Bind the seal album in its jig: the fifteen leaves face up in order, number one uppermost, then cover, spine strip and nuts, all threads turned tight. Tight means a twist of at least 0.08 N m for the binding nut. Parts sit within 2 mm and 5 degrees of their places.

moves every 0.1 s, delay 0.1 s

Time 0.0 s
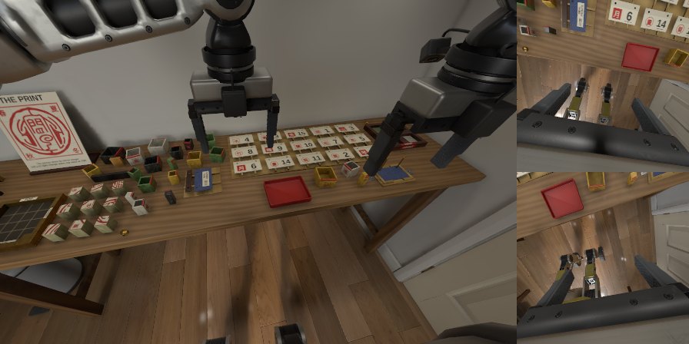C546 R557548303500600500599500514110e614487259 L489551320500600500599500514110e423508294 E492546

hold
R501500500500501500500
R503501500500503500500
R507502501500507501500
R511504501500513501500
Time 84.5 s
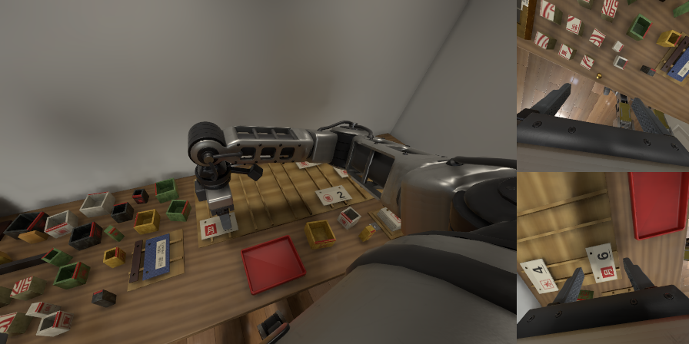C545 R475601315501600500530500405071e546557329 L398582245500600500586500552110e381527175 E469545

R492520500
R499512500
hold
hold
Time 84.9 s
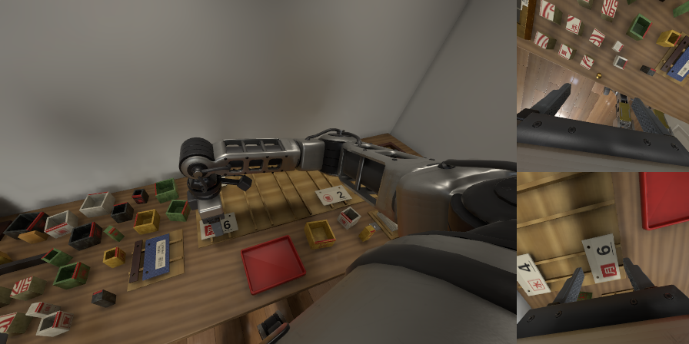C545 R471608315500600500530500405071e541560327 L398582245500600500586500551110e380527175 E469545

hold
R500510500
R500519500
R500518500
R500512500
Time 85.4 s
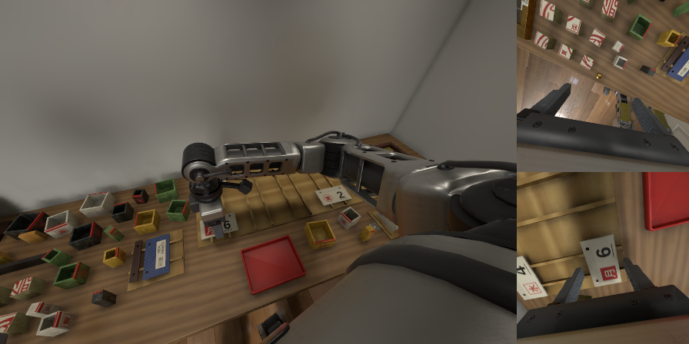C545 R471612315500600500530500405071e542562326 L398582245500600500586500552110e380527175 E469545

R500506500
hold
hold
R500500500500501500483
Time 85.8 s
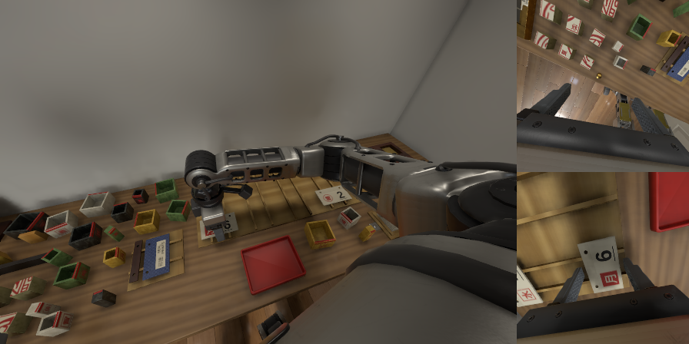C545 R471615315500600500530500405071e542563326 L398582245500600500586500552110e380527175 E469545

hold
hold
hold
R500493500
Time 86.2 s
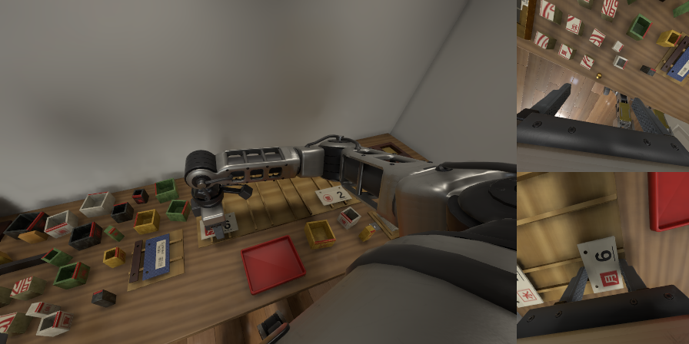C545 R471615315500600500529500404057e542563326 L398582245500600500586500552110e380527175 E469545

R500480500
R506467501
R517460501
R532465502e529475511
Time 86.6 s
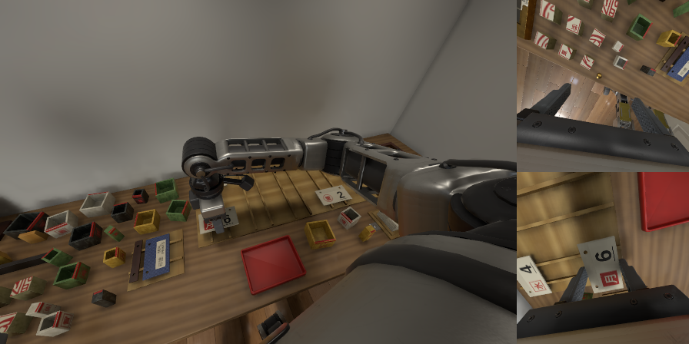C545 R473605315500600500529500404057e543560327 L398582245500600500586500552110e381527175 E469545

R547480502e546477506
R555493503
R557499502500499500500
R558500503
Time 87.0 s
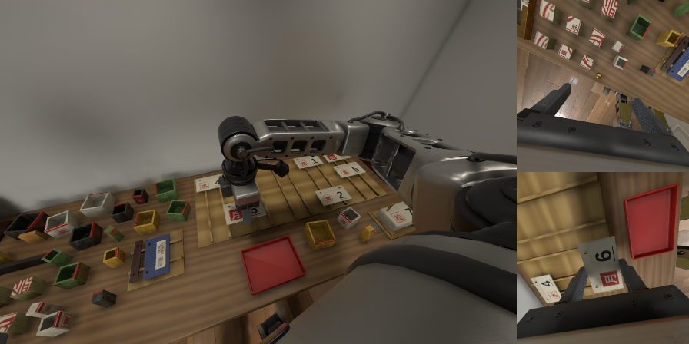C545 R493597316500600500529500404057e560552329 L398582245500600500586500551110e380527175 E469545

R557500503
R557501503
R557500503
R558500503
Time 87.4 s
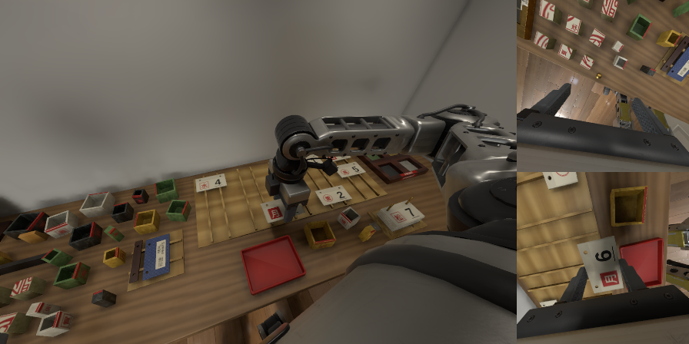C545 R517597317499600500530501405057e586544320 L398583245500600500586500552110e380527175 E469545

R558500503
R557500503
R557500504500499499500
R558500504
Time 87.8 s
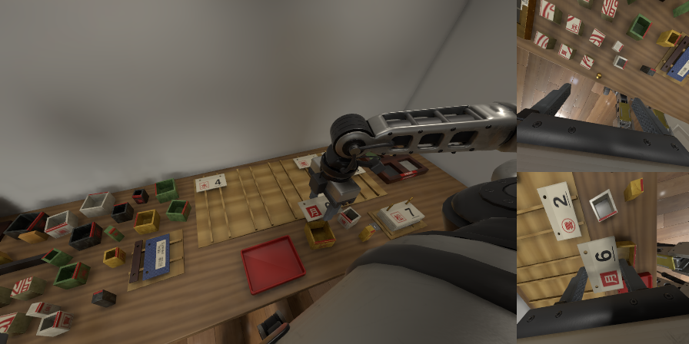C545 R541597318499600500530500405057e607527301 L398583245500600500586500552110e380527175 E469545

R558500503
R558500503
R558500503e505472458
R557499503
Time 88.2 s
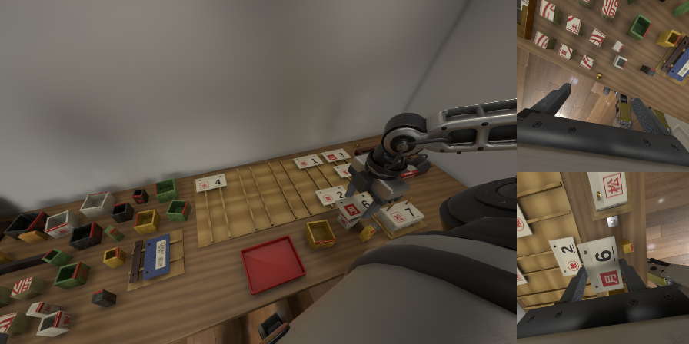C545 R566598319500600500531500405057e614509281 L398583245500600500586500552110e380527175 E469545

R557499503
R555501503
R552502503
R542504503
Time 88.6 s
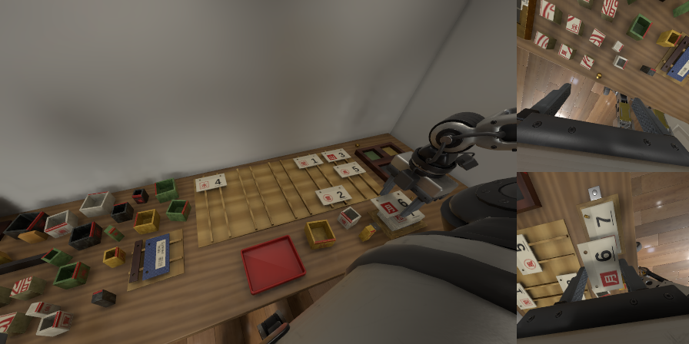C545 R590597321500600500531500405057e614501268 L398582245500600500586500551110e380527175 E469545

R527507502e502504496
R514507501
R505504500
hold
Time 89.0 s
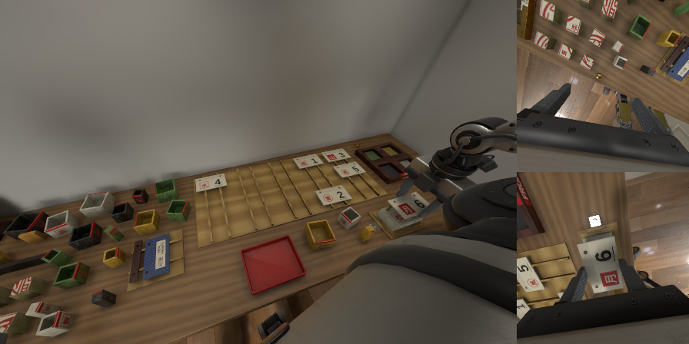C545 R601600321500600500531500405057e615501265 L398582245500600500586500552110e380527175 E469545

hold
hold
R500502500
R500503500500499500500
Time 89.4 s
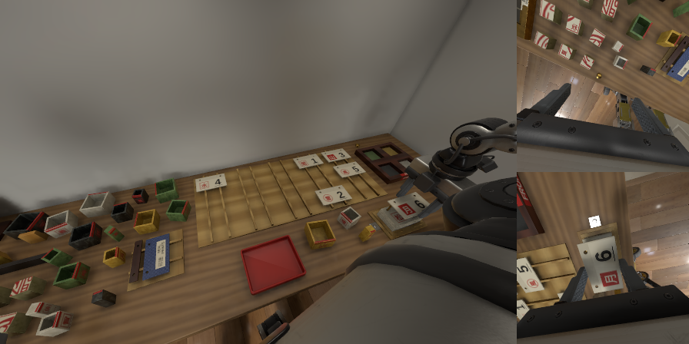C545 R600600321500600500531500405057e615501265 L398582245500600500586500552110e380527175 E469545

R500505500
R500506500
R500505500
hold
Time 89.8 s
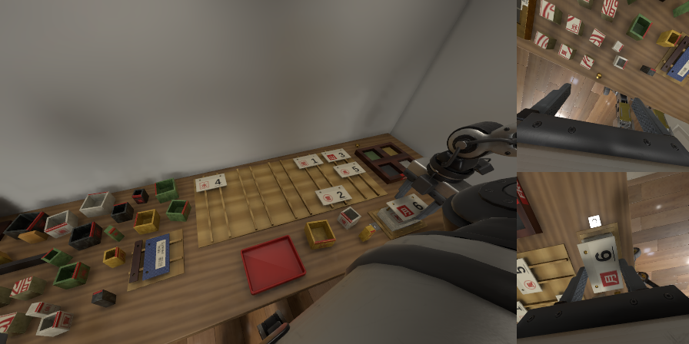C545 R600602321500600500532500405057e615502266 L398582245500600500586500552110e380527175 E469545

hold
hold
R500510500
R500520500
R500517500
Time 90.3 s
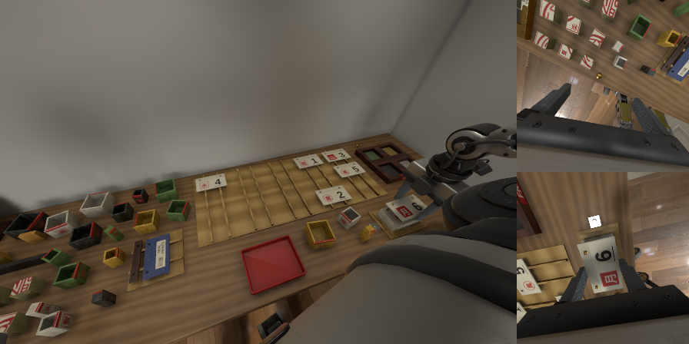C545 R600604321500600500532500405057e615503268 L398582245500600500586500552110e381527175 E469545

R500507500500500500514
hold
hold
R500501500
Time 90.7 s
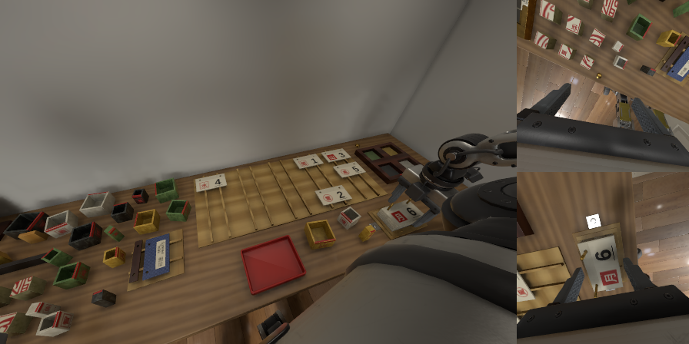C545 R600608321500600500532500405071e615504270 L398582245500600500586500552110e381527175 E469545

R500499500
R500488500
R499476503
R493473517
